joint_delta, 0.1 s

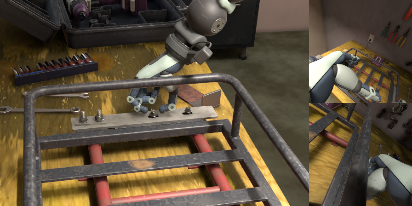R joints 135 -6 14 100 25 -5 50, 582 -154 978, 8 22 -97, 75 -66 -9, 10, tips 14 23 90, 15 56 92, 6 37 62, -8 34 55. L joints 158 49 66 103 57 -16 30, 517 161 1351, 33 -78 -53, -86 -48 17, 81, tips 13 10 103, 18 -89 104, 3 -89 105, -11 -90 102. Torso joints 756. Camera 1046 505 1470, -50 -71 -50, -83 56 2

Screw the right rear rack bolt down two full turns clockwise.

R508540471518406541348501t500500500i500500500m500500500r500500500 L500499500500500500500500
